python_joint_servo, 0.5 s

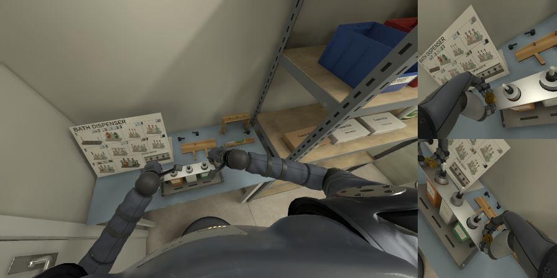R joints 18 44 -58 124 13 -67 46, 395 -114 137, -1 0 -100, 92 38 -1, 17, tips 17 32 123, 23 61 124, 7 67 125, -10 40 63, -21 39 57. L joints -2 22 -36 124 -13 -88 55, 398 146 137, 0 0 -100, -97 -25 0, 22, tips 17 -29 124, 24 -66 125, 6 -65 124, -9 -40 63, -21 -39 56. Torso joints 922. Base. Camera 119 -18 763, 56 -13 -82, -23 -97 0
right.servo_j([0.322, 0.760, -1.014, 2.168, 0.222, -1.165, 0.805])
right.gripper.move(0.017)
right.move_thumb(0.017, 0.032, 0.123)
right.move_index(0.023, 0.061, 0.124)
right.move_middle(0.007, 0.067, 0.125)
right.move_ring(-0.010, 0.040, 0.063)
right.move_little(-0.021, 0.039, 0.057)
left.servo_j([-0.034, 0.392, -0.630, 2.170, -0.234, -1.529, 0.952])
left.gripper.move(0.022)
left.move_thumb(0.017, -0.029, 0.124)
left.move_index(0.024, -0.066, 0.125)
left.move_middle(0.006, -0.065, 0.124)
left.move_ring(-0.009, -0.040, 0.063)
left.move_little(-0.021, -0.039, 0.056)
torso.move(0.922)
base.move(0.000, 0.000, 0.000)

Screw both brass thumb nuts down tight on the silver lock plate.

right.servo_j([0.197, 0.390, -0.929, 2.091, -0.256, -1.795, 1.376])
right.gripper.move(0.000)
right.move_thumb(0.017, 0.042, 0.120)
right.move_index(0.023, 0.058, 0.124)
right.move_middle(0.006, 0.057, 0.121)
right.move_ring(-0.010, 0.040, 0.058)
right.move_little(-0.021, 0.040, 0.053)
left.servo_j([0.211, 0.855, -0.774, 2.103, 0.672, -0.938, 0.111])
left.gripper.move(0.003)
left.move_thumb(0.014, -0.040, 0.121)
left.move_index(0.022, -0.058, 0.123)
left.move_middle(0.006, -0.061, 0.123)
left.move_ring(-0.010, -0.040, 0.057)
left.move_little(-0.021, -0.041, 0.053)
